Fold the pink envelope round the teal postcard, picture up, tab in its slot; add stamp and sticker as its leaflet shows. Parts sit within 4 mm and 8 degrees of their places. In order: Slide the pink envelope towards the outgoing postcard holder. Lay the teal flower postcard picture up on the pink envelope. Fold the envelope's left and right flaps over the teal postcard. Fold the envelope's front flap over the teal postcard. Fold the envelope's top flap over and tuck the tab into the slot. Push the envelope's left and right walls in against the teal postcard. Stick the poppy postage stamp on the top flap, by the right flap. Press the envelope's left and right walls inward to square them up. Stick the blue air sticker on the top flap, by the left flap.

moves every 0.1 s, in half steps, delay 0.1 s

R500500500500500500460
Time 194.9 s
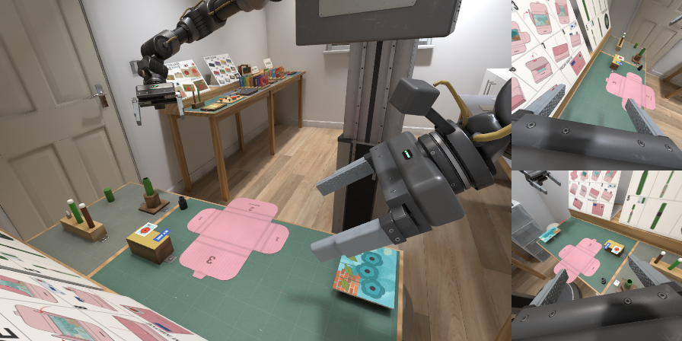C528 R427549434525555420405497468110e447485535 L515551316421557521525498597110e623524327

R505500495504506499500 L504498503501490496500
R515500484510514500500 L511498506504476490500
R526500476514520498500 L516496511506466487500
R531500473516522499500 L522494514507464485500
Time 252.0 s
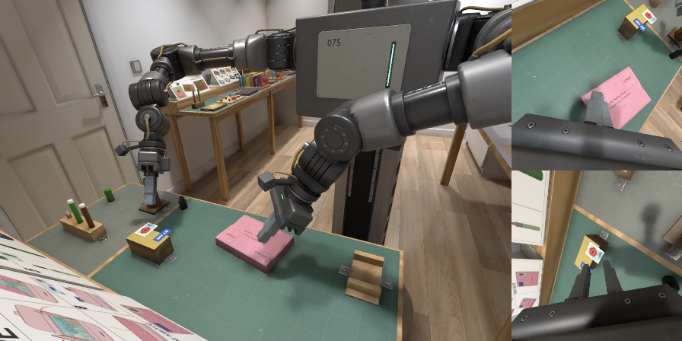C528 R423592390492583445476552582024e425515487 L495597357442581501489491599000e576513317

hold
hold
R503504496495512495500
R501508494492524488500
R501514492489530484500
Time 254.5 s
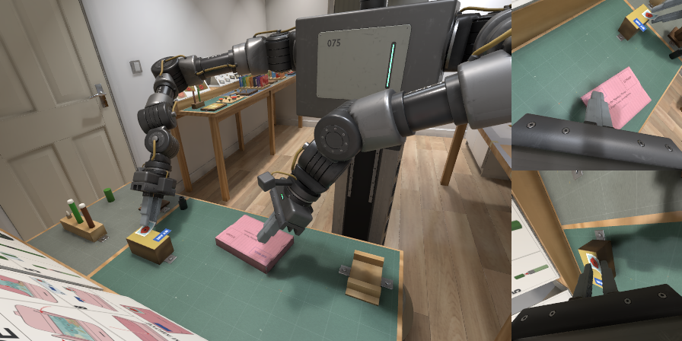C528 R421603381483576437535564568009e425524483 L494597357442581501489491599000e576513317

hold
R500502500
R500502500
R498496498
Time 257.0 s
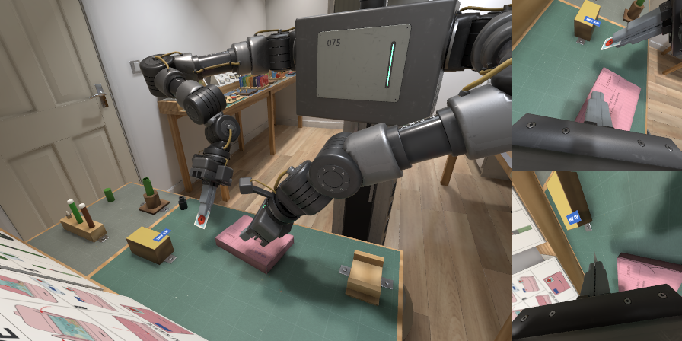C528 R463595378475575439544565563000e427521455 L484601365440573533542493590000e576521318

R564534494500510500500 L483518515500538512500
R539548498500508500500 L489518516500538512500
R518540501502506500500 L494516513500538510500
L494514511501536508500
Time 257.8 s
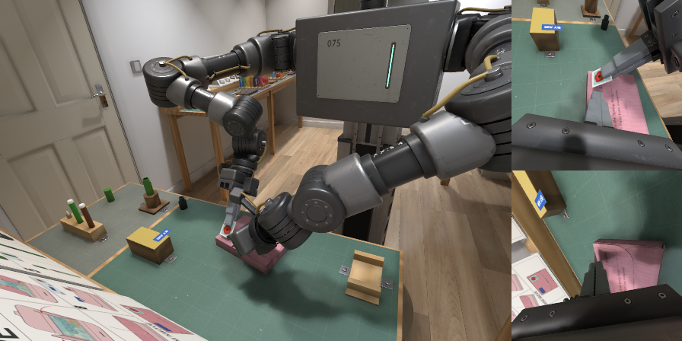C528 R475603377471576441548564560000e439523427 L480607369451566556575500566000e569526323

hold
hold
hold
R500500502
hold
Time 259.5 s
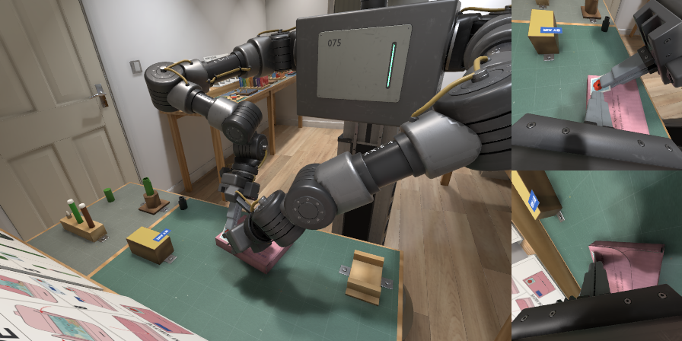C528 R475606377471576442548564560000e439526428 L476607371451567556576500565000e567527325

R505512507 L472506524
R512508502 L476504520
L490510512
R504504499500498500510 L497514504
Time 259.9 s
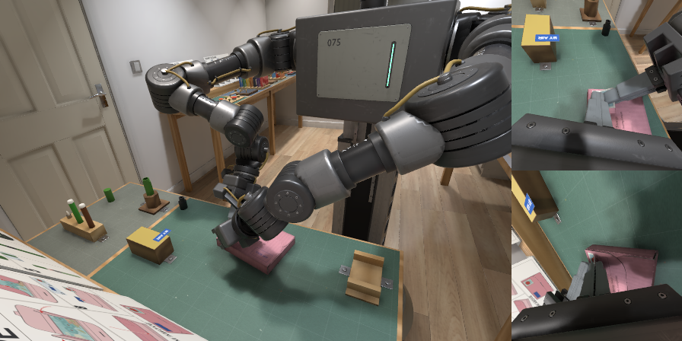C528 R476608378470576442548565559001e440527427 L471608376452567556576500565000e561528330

R502502500500498500508 L500510500
R502502500500500498500
L502508498
hold
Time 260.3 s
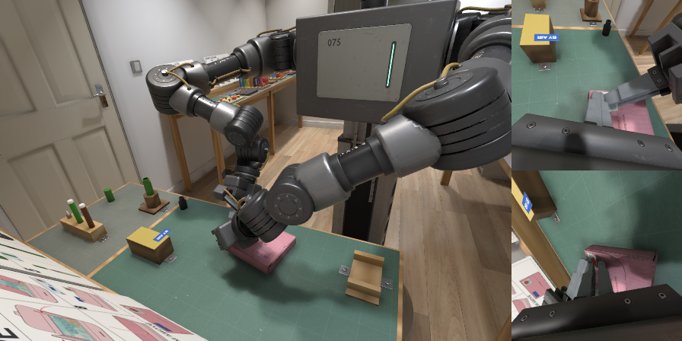C528 R476608378471576442548564560007e440527428 L471609376451567556576501565000e561529331

R507500505e509492483
R512500512e518484466
R515498517e528476452
R513494516e533474449
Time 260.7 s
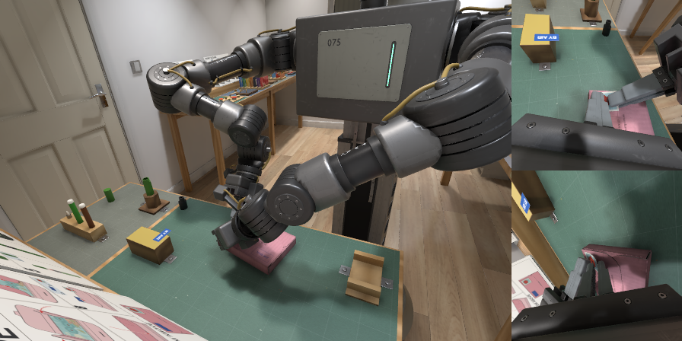C528 R478608380471576442548564560007e441526425 L471609376451567556576501565000e561529331

R506494511e524478464
Re513488484
hold
hold
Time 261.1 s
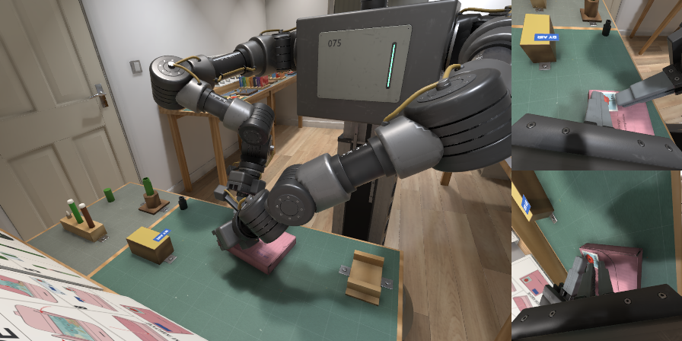C528 R479608382471576442548564560007e446522418 L471609376451567556576501565000e561530330

hold
L502502498
L507498497501502496500
R500500500 L516494489
L528492478
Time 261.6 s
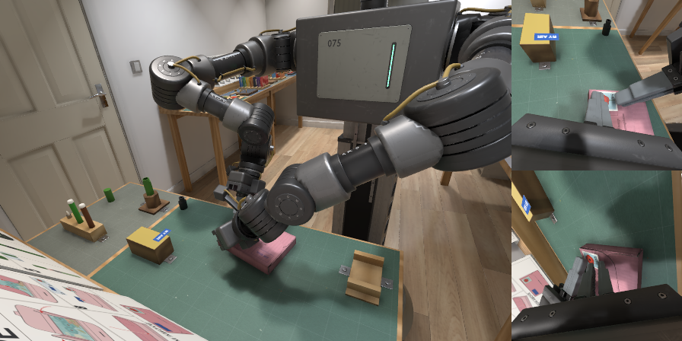C528 R479608382471576442548564560007e446522418 L471609376452567556576500565000e561529330

L537494472
L539500470
L528506478
L514512490
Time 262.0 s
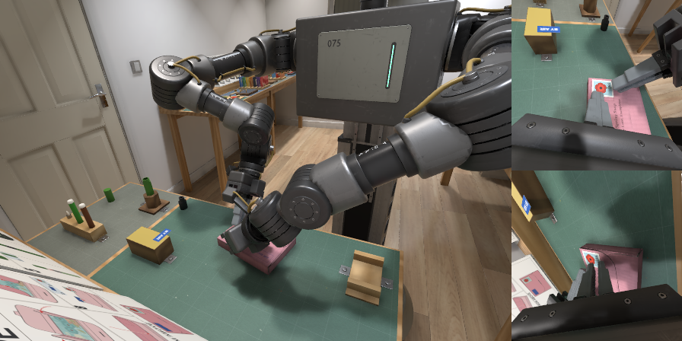C528 R479608382471576442548564560007e446522418 L478608371452567557576499565000e566527325

L504516499
L500516500
L502516498
hold
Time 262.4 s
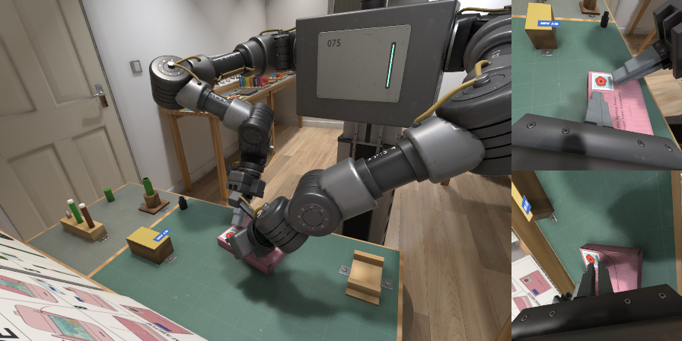C528 R479607382471576442548564560007e446522418 L479609370452567557576500565000e568528324

L502516498
hold
hold
R486500486509510510500e554464434
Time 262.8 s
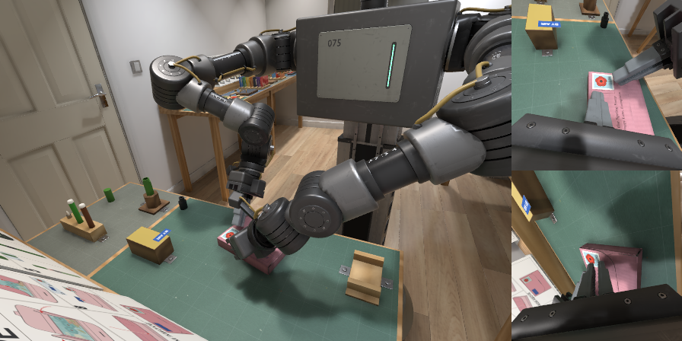C528 R479608382471576442548564560007e446522418 L479609369452566557576500565000e568529324

R472498471513520516500e592434398
R465496458511518516500e567436428
R466500460e505466493
R472504473e479488515
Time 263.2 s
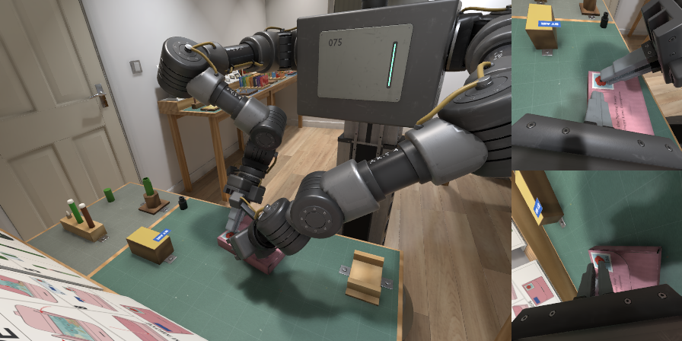C528 R475607376459576450548565559007e457514406 L480609369451566557576500565000e568529325

R480508487
R491510492
R499510494
R501508496
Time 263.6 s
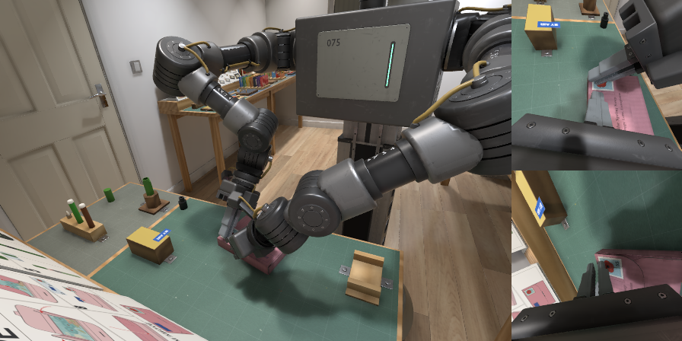C528 R471609374459576450548564559007e454513409 L479609370452566557576500565000e568529325

hold
hold
hold
hold
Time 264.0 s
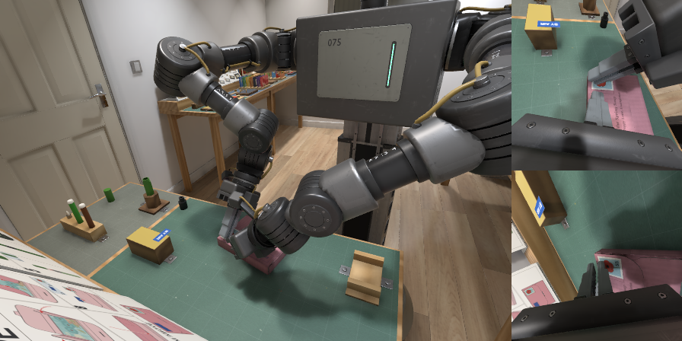C528 R471609374459576450548565559006e454513409 L479609370452566557576500565000e568529325

R503506496
R503506494
R505506493
R508506491
R510506491
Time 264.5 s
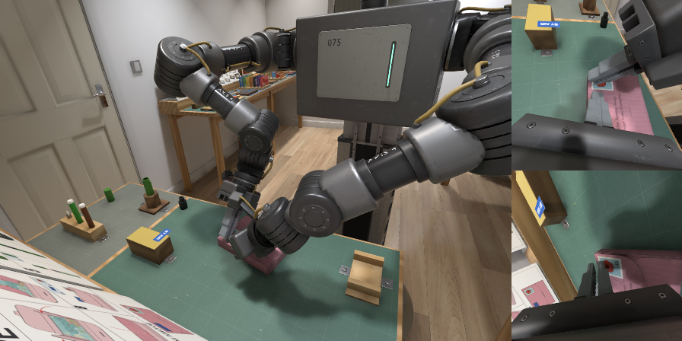C528 R471609374459576450548565559006e454513408 L479609370452566557576500565000e568529325

R510506489
hold
hold
hold
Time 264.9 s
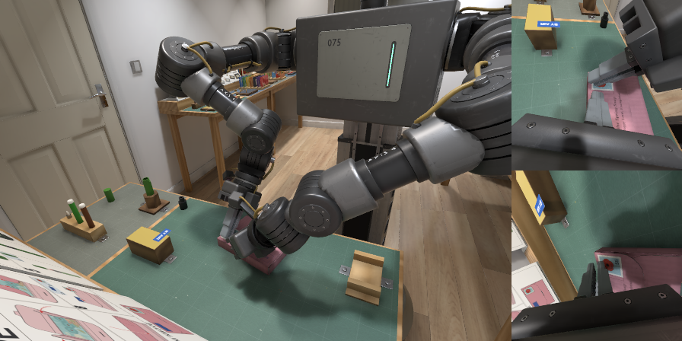C528 R472609373458576451548565559006e455513407 L479609370452566557576500565000e568529325

R503500496
R502494500 L502514498
R505490507 L502506498
R511488518500500498507 L500496500
R519492532512500490500 L488492508
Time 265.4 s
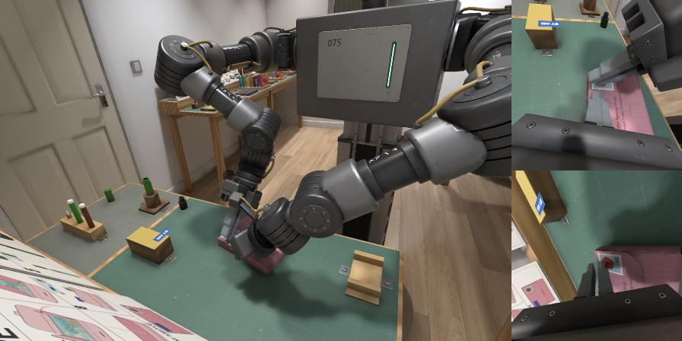C528 R473608373459576450548564559007e455512407 L480609369452566557576500565000e568528324

R528496541523500482500 L477488518
R524500537531500475500 L467494527
R518506525531500475500 L465500529
R510510512531500475500e462484544 L472506524
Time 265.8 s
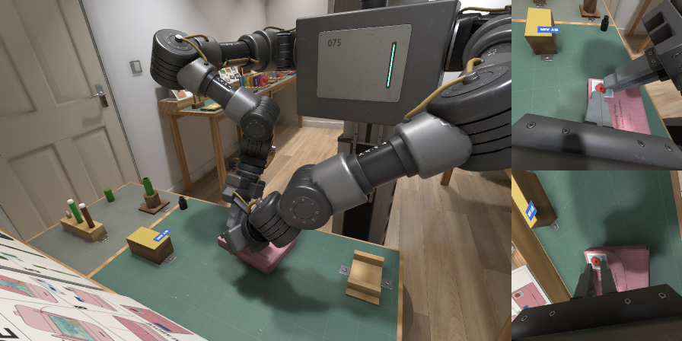C528 R477607380467586461554551567014e452508411 L476607372452567557576499565000e564527327

R506510503529500474500 L482510513
R502506498526500476500 L493516505
R502504498522500479500 L500516502
R500502500514500488500 L502514500
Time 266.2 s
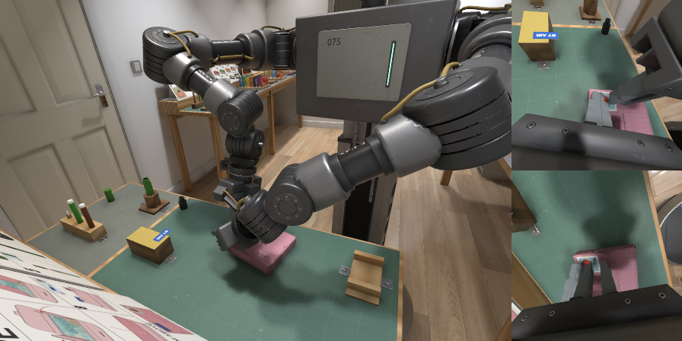C528 R478608382482596479561528574014e445506418 L471609376452567557576499565000e560529331

hold
hold
hold
hold
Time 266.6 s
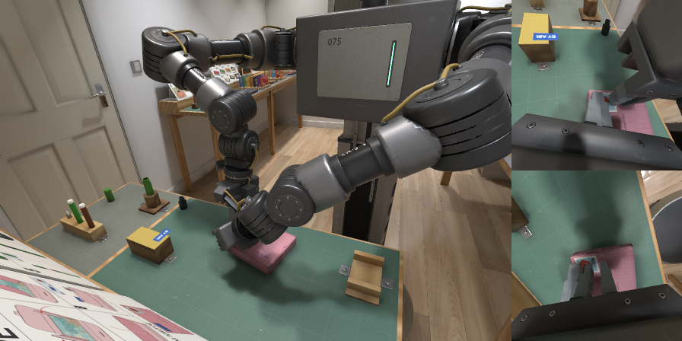C528 R479608382487598485562520576014e444506419 L471609376452566557576500565000e561530331

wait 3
L504506499
L507498495
L516492487
R498500498500500498522 L528490478
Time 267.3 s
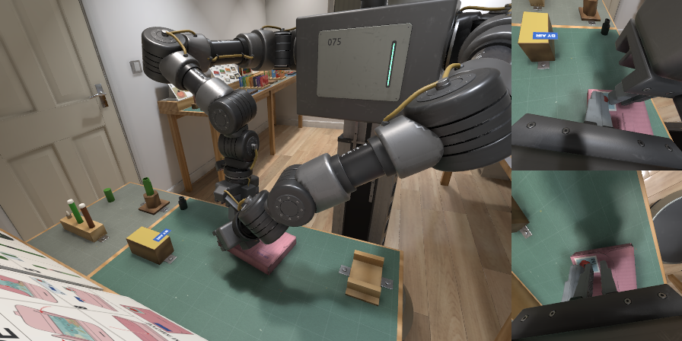C528 R478609382487598485562520576014e444506419 L472609375452567557576499565000e561529330

R493498491504500487500 L537494472
R487496482506498475540 L539502472
R480498476507498469539 L526508480
R480504476508498467500 L512512490
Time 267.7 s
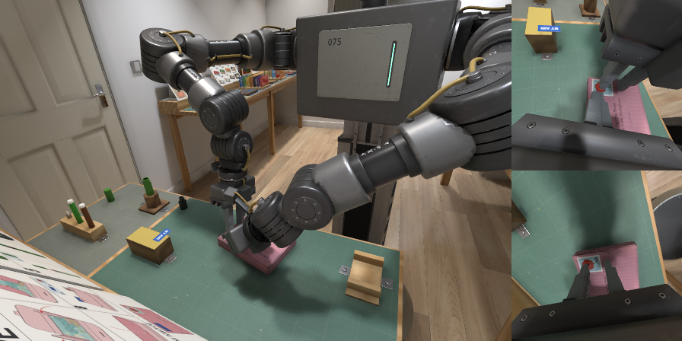C528 R477608380496599487563513576035e442507423 L478608370452567557576499565000e567527325

R486508486508498475500 L504516499
R495508493507498485500 L502516498
R501506496505498495500 L504516499
R500508498
